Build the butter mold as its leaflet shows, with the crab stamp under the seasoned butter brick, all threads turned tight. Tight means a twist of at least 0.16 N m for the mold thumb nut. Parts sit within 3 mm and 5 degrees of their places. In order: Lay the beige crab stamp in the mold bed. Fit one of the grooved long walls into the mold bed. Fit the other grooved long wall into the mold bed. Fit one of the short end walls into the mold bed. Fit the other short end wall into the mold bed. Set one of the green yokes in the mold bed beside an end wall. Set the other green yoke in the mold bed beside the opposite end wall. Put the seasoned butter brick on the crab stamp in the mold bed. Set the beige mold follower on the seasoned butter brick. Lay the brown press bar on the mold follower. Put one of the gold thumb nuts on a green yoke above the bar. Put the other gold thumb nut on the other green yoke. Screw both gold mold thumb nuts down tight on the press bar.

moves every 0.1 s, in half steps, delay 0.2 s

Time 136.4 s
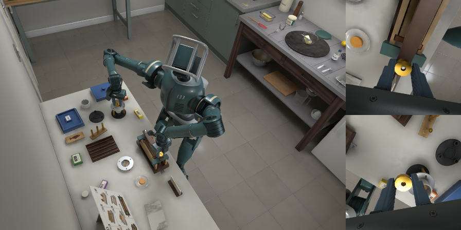C550 R436809523500600500401500512029e414769593 L507827448502600500578498562029e562726427

R567500449499462499500
R569500448499462499500
R568500446500462500500
R568500446500462500500e503486394
R569500448500462500500
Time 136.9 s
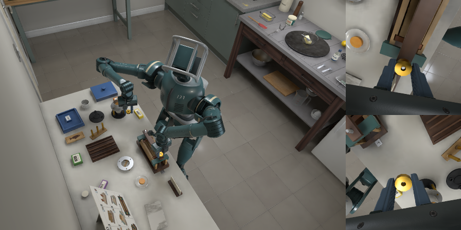C550 R454809509500600500403500477029e408767567 L507827448502600500578498562029e562727427

R566500448499462499500
R566504448499462499500
R566516451499464499500
R560524456500468500500
R535518473500480500500
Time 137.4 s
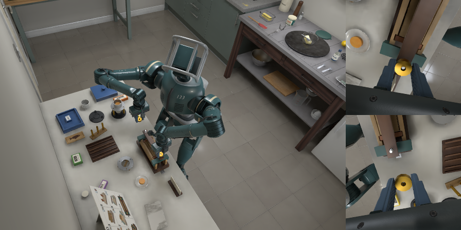C550 R473809495500600500417500444029e412765538 L507827448502600500578498562029e562727427

R510506491
hold
hold
R500522500
R499544501
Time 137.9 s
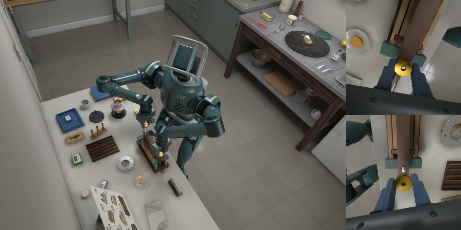C550 R481813489500600500427500432029e417767527 L507827448502600500578498562029e562727427

R499546501
R500536500499500499500
R500526500e498508504
R499520499
R499516499
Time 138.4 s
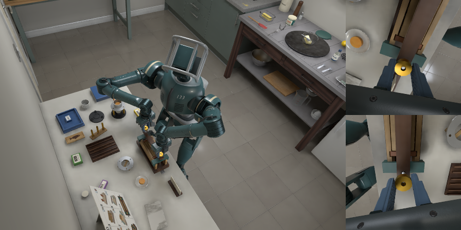C550 R481821489500600500427500432029e416772528 L507827448502600500578498562029e562727427

R500516500
R500510500
hold
hold
hold
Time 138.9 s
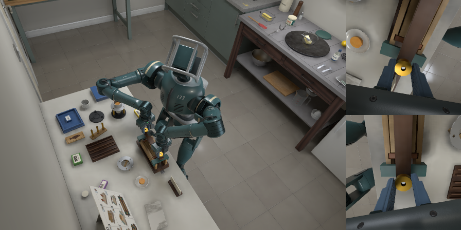C550 R481826489501600499427500432029e416774528 L507827448502600500578498562029e562727427

L499502501500544500500e517542468
L500502500501588499500e526564454
L500502500503604500500
L500502500501608501500
L499502499500610500500
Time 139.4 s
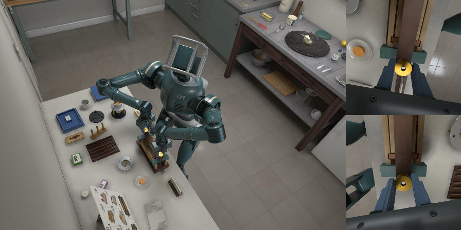C550 R481826489500600500427500432029e416774528 L507827448502600500594498535029e565734422

L499502499500608500500
L499502499501606501500e505516493
L499502499500606500500
L499502499500608500500
L499502499501608501500
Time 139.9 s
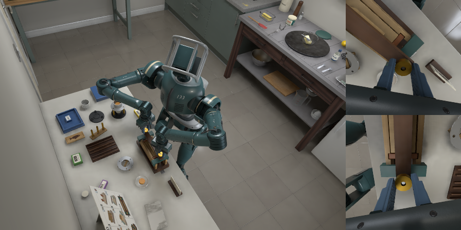C550 R481826489501600499427500432029e416774528 L507827448502600501580499441029e568740419

L499502499501606501500e502516496
L500502500500606500500
L500502500500606500500
L500502500501606501500e506514495
L500502500500608500500
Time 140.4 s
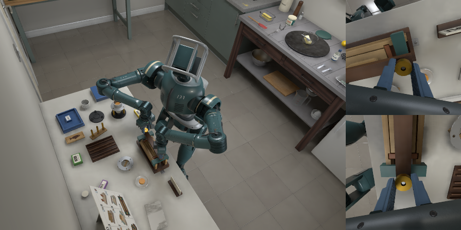C550 R481826489501600499427500432029e416774528 L507827448502600500494501400029e569744417

R499500501500508500500 L500502500500608500500
R499500501501544501500 L500502500501608499500e502512496
R499500499501586501500 L500502500501608499500
R500500500501606501500 L500502500500608500500
R500500500500610500500 L500502500500608500500e500510497
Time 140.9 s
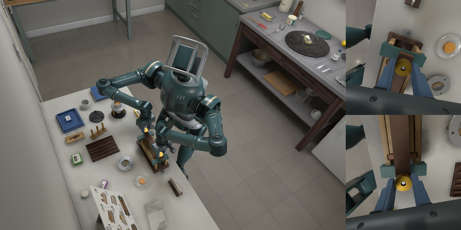C550 R481826489500600499418500442029e416774528 L507827448502600500413502450029e570747416

R500500500500610500500 L500502500501608499500
R500500500500608500500 L500502500501606499500
R500500500500610500500 L500502500500608500500e499508499
R500500500500610500500 L500502500500606500500
R500500500500610500500 L500502500500606500500
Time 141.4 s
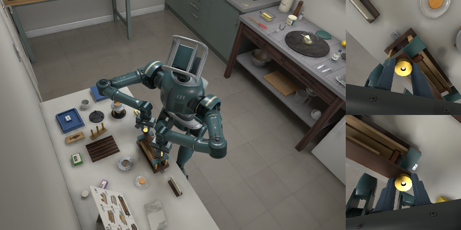C550 R481826489500600500407500538029e416775528 L507827448502600501411501546029e570751415

R500500500500610500500e500494500 L500502500500608500500e503506497
R500500500500610500500 L500502500501608499500
R500500500500610500500 L500502500501600499510
R500500500500610500500 L500502500500562500508
R501500499500610500500 L500502500500516500500
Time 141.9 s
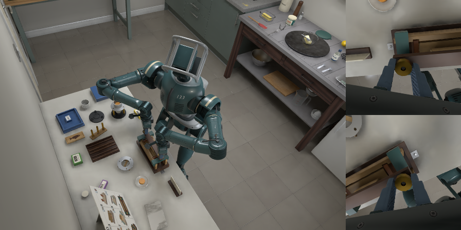C550 R481826489500600500483500599029e416774528 L507827448502600500490500600029e570753414

R501500499500608500500 L501500501500458500500e501492501
R501500499500608500500 L500500500500412500500
R501500499500610500500 L500500500500392500500
R500500497500610500500e500496500 L500500500500390500500e501490501
R500500497500610500500 L501500499500390500500
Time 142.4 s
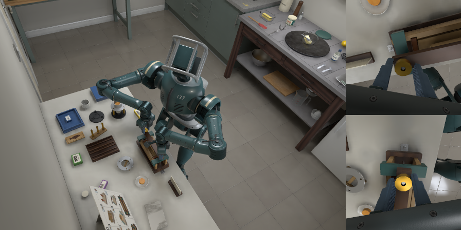C550 R481826489500600500575500566029e416775528 L507828448502600501485500599037e570753414

R500500497500610500500 L500500500500390500500e500488503
R500500497500610500500 L499500499500388500500
R500500497500610500500 L500500500499388499500
R499500499500610500500 L500500500500388500500e494488505
R499500499499608501500 L500500500500390500500
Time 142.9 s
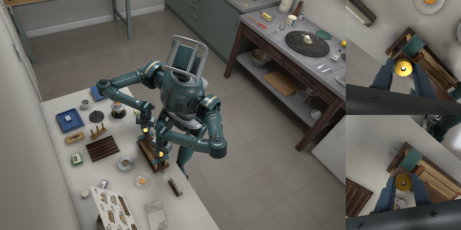C550 R481826489500600500596500472029e417775528 L507828448502600501408501538037e570750415

R499500499499610501500 L500500500500388500500
R499500499500610500500e500496500 L500500500500388500500e497486506
R499500499500610500500 L500500500499388499500
R499500499500602500510 L500500500499390499500
R499500499500566500508 L500500500500388500500
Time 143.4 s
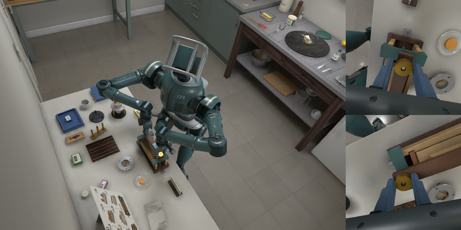C550 R481826489500600500526500403029e417776528 L507828448502600501420502440037e569747416

R500500500500518500500 L500500500499388501500e495484507
R500500500500458500500 L500500500499390501500
R500500500500420500500 L500500500500396500500
R500502500500438500500 L500500500500434500500
L499500499500476500500
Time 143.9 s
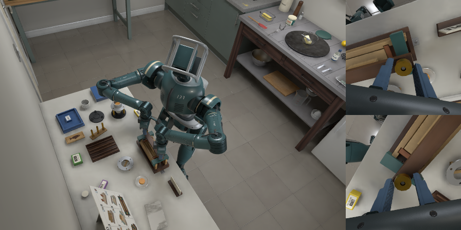C550 R481826489500600500491500400037e416776528 L507828448501600500511500401037e569744417

R501500501500496500500
hold
R500500500500492500500 L500498500500492500500e498490504
R500500500500454500500 L500498500500454500500
R499500501500414500500 L500500500499414499500
